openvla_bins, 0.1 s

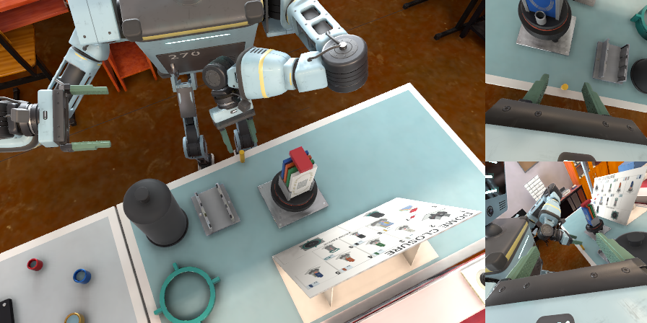R -300 -96 747, 97 -7 25, 11 98 -17, 110. L -2 -53 984, 27 83 48, -91 39 -15, 65. Base. Camera 951, -5 -46 -88

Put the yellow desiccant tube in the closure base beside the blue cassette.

128 128 128 128 128 128 255 128 130 134 127 128 128 151 128 128 128
